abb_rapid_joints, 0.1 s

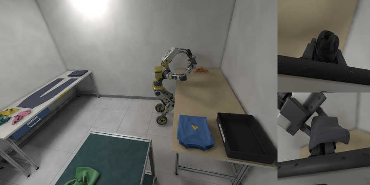R joints 113 58 -103 122 -107 -1 -148, 459 -32 1119, 46 89 0, 89 -46 0, 8. L joints 130 18 -98 87 -72 75 133, 482 -14 1106, 45 -23 -86, 77 -40 50, 40. Torso joints 298. Base. Camera -172 -1970 1913, -11 84 -54, 99 5 -13
T_ROB_R: MoveAbsJ [113.5,57.6,-103.1,121.6,-107.5,-0.5,-148.1], vmax, fine, tool0;
T_ROB_R: g_MoveTo 7.6;
T_ROB_L: MoveAbsJ [130.3,17.6,-97.7,86.7,-72.3,74.7,133.0], vmax, fine, tool0;
T_ROB_L: g_MoveTo 39.8;
Set_torso [298.4];
Set_base [0.0,0.0,0.0];

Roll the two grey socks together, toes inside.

T_ROB_R: MoveAbsJ [113.5,57.5,-103.1,121.5,-107.5,-0.5,-148.1], vmax, fine, tool0;
T_ROB_R: g_MoveTo 6.4;
T_ROB_L: MoveAbsJ [130.4,17.5,-97.7,86.7,-72.2,74.7,133.1], vmax, fine, tool0;
T_ROB_L: g_MoveTo 36.8;
